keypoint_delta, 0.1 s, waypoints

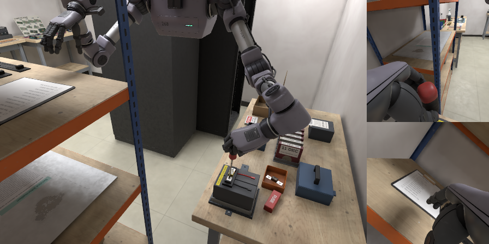R -409 211 832, -11 97 -23, -33 -26 -91, 96, tips 15 -12 123, 26 105 124, 5 106 125, -16 106 122, -40 102 103. L 176 480 630, -10 88 47, 97 -1 22, 25, tips 14 -27 124, 22 -67 125, 5 -66 125, -12 -43 56, -28 -41 51. Base. Camera 755, 0 52 85, 100 0 0

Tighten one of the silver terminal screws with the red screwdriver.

R500501500502499502502501502 L526493513438500489477500473t504464485i498521493m500517492r500500500l500500500 B500499500
